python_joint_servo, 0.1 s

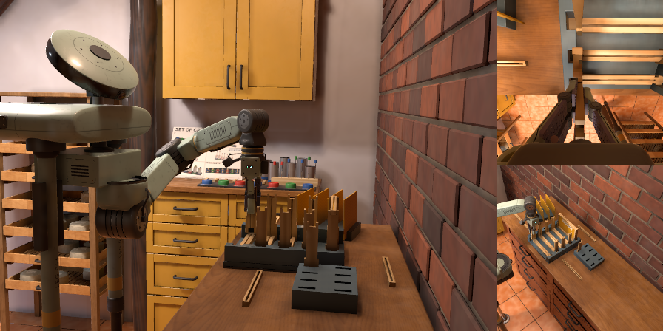R joints -99 108 59 116 59 108 143, 518 210 112, 0 0 -100, 17 -99 0, 9. Torso joints 610. Base. Camera 1000 -1175 411, -33 93 -12, 94 34 2
arm.servo_j([-1.724, 1.892, 1.023, 2.018, 1.022, 1.885, 2.497])
arm.gripper.move(0.009)
torso.move(0.610)
base.move(0.000, 0.000, 0.000)

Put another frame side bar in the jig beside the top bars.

arm.servo_j([-1.728, 1.888, 1.024, 2.018, 1.026, 1.887, 2.502])
arm.gripper.move(0.000)
